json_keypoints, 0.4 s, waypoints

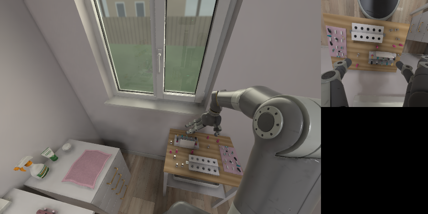R 568 67 302, -1 3 -100, -22 97 3, 127, tips 0 -78 176, 30 122 159, 0 73 178, -30 122 159. Base. Camera 20 187 891, 74 28 -62, 35 -94 0
{"arm": {"points": [569.0, 63.3, 421.7, 583.9, -4.5, 299.2, 551.6, 138.9, 304.3], "thumb": [0.0, -77.6, 176.2], "index": [30.3, 122.3, 159.2], "middle": [0.0, 72.8, 178.1], "ring": [-30.3, 122.2, 159.3]}, "base": [0.0, 0.0, 0.000]}

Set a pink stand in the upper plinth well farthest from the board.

{"arm": {"points": [581.4, 85.7, 331.8, 599.3, 36.8, 208.3, 558.5, 149.0, 215.8], "thumb": [0.0, -67.0, 176.3], "index": [30.3, 124.6, 157.5], "middle": [0.0, 54.3, 178.1], "ring": [-30.3, 124.7, 157.5]}, "base": [0.1, 0.0, 0.000]}
